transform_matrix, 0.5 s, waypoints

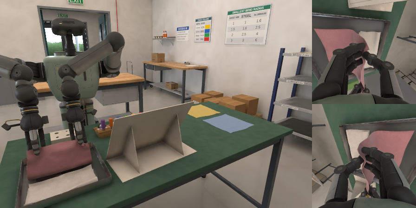R 599 -185 137, 41 5 -91, -91 -9 -41, 0, tips 0 -7 143, 23 3 144, 0 10 147, -23 4 144. L 581 -26 135, 41 4 -91, 91 8 41, 0, tips 0 6 142, 23 -6 145, 0 -12 146, -23 -6 145. Base. Camera 1399 -41 537, -87 40 -30, 42 91 0
right matrix: 0.103 -0.907 0.408 0.599 -0.995 -0.092 0.046 -0.185 -0.004 -0.410 -0.912 0.137; gripper: 0.000; thumb: 0.000 -0.007 0.143; index: 0.023 0.003 0.144; middle: 0.000 0.010 0.147; ring: -0.023 0.004 0.144
left matrix: -0.088 0.910 0.405 0.581 0.996 0.080 0.038 -0.026 0.002 0.407 -0.913 0.135; gripper: 0.000; thumb: 0.000 0.006 0.142; index: 0.023 -0.006 0.145; middle: 0.000 -0.012 0.146; ring: -0.023 -0.006 0.145
base: 0.000 0.000 0.000

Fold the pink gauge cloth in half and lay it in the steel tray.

right matrix: 0.103 -0.907 0.408 0.582 -0.995 -0.092 0.046 -0.187 -0.004 -0.410 -0.912 0.125; thumb: 0.000 -0.001 0.141; index: 0.023 0.004 0.145; middle: 0.000 0.003 0.144; ring: -0.023 0.005 0.145
left matrix: -0.088 0.910 0.405 0.563 0.996 0.079 0.038 -0.027 0.002 0.407 -0.913 0.123; thumb: 0.000 0.003 0.141; index: 0.023 -0.007 0.145; middle: 0.000 -0.007 0.144
